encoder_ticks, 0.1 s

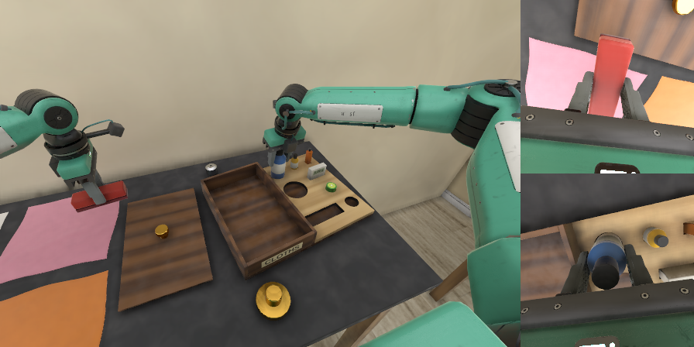R joints 103 49 -107 95 -90 72 -139, 666 -287 84, 21 3 -98, 10 -99 -1, 44. L joints 96 38 -91 91 94 -92 -32, 642 194 127, 1 -1 -100, -100 -9 -1, 35. Torso joints 527. Base. Head -20 40. Camera 136 -30 527, 71 -26 -65, -35 -94 0
3217,2601,825,3134,1018,2862,469,44,3135,2476,1018,3078,3119,1000,1687,35,527,0,0,2048,1818,2505

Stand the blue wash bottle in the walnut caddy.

3214,2600,825,3134,1016,2859,469,42,3135,2477,1018,3078,3119,1000,1687,31,527,0,0,2048,1819,2506
